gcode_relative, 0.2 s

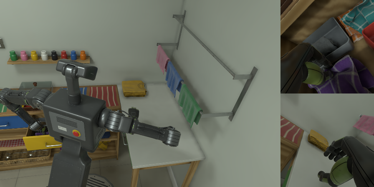R 400 -195 312, 54 20 -82, 77 29 58, 39, tips 15 20 124, 21 74 125, 4 74 125, -13 75 121, -27 76 109. L 209 465 41, 0 1 -100, -88 -48 -1, 0, tips 14 -38 125, 21 -51 126, 5 -50 126, -13 -47 121, -27 -49 109. Base. Camera -683 -506 1383, 78 18 -60, 30 -95 10

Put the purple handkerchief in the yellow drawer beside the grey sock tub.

T1 G91 G1 X0.0 Y0.0 Z0.0 A0.0 B0.0 C0.0 S39.2
T2 G91 G1 X0.1 Y3.2 Z0.0
